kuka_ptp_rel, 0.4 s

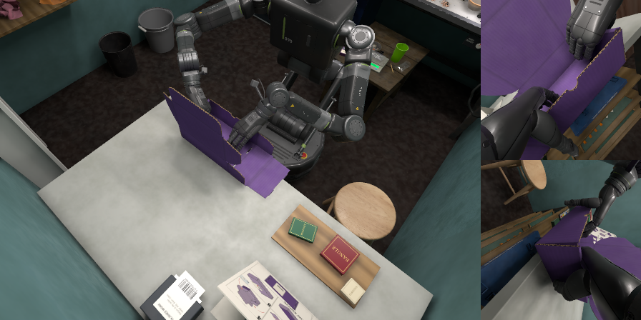R joints 77 39 -61 93 75 -58 -58, 621 -114 883, 62 -4 -78, -3 100 -7, 6, tips 16 37 123, 21 58 124, 4 58 124, -12 59 121, -27 58 109. L joints 67 27 -51 107 38 -85 38, 560 68 869, 11 -3 -99, -94 34 -11, 96, tips 15 8 124, 21 -101 126, 3 -107 124, -13 -102 122, -28 -99 105. Torso joints 190. Base. Camera 1083 430 1804, -41 -29 -86, -61 80 2

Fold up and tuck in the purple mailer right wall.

R: PTP_REL {A1 -4.25, A2 1.51, A3 1.89, A4 0.31, A5 2.78, A6 5.54, A7 -3.66}
R: GRIP(0.0)
L: PTP_REL {A1 0.00, A2 -0.06, A3 -0.04, A4 -0.14, A5 -0.02, A6 0.05, A7 -0.04}
L: GRIP(81.5)
L: SET_middle({middle_x 0.4, middle_y 3.5, middle_z -0.5})
